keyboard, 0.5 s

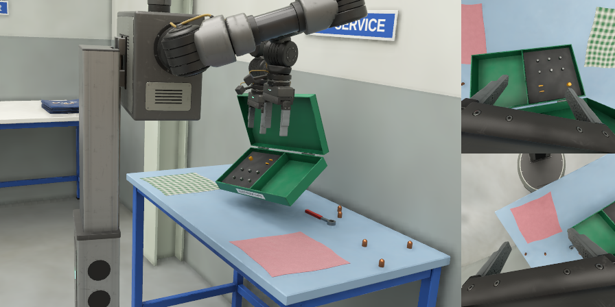R 142 281 1534, 0 100 0, -31 0 95, 110. L 112 355 1925, -3 100 -2, -31 1 95, 110. Base. Camera 659, 1 23 97, 100 -5 0

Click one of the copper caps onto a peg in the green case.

-
